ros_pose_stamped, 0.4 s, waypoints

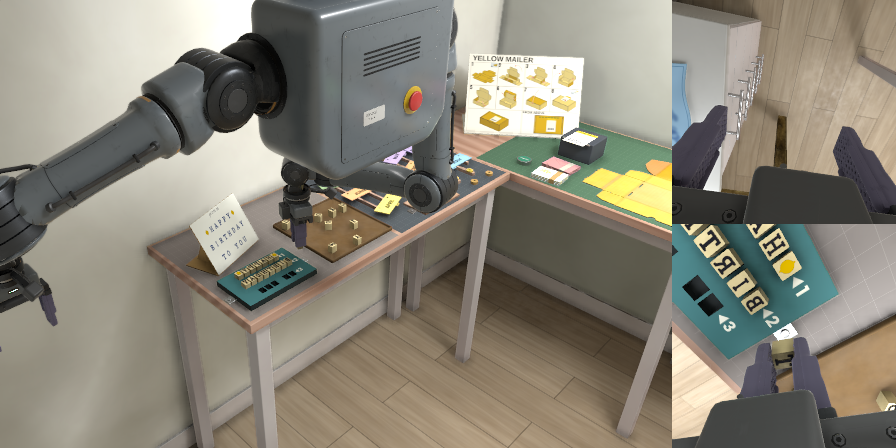R 335 -162 72, 0 0 -100, 92 -39 0, 18. L 337 526 185, 0 0 -100, 0 -100 0, 94. Base. Camera -710 743 977, 60 -60 -53, -71 -71 0
right_pose: {position: {x: 0.3349, y: -0.1619, z: 0.0717}, orientation: {x: 0.833, y: 0.554, z: -0.001, w: 0.001}}
right_gripper: {position: 0.0181}
left_pose: {position: {x: 0.3373, y: 0.5257, z: 0.1851}, orientation: {x: 1.000, y: 0.000, z: 0.000, w: 0.000}}
left_gripper: {position: 0.0940}
base: {forward: 0.0000, left: 0.0000, turn_left: 0.000}

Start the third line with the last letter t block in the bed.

right_pose: {position: {x: 0.2933, y: -0.1010, z: 0.0612}, orientation: {x: 0.717, y: 0.697, z: -0.001, w: -0.001}}
right_gripper: {position: 0.0001}
left_pose: {position: {x: 0.3375, y: 0.5258, z: 0.1852}, orientation: {x: 1.000, y: 0.000, z: 0.000, w: 0.000}}
base: {forward: -0.0003, left: 0.0000, turn_left: 0.000}
